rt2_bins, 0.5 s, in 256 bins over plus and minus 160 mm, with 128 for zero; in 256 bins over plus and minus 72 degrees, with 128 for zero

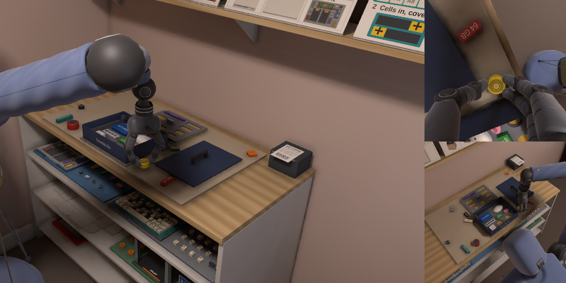R 591 -338 52, 0 0 -100, -95 32 0, 27, tips 0 -25 176, 15 24 178, -15 25 178. Base. Camera 12 -1432 782, 55 69 -47, 80 -59 7

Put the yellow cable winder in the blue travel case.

0 124 149 174 127 126 105 235 128 131 127 128 126 127 128 126 128 128 128 128
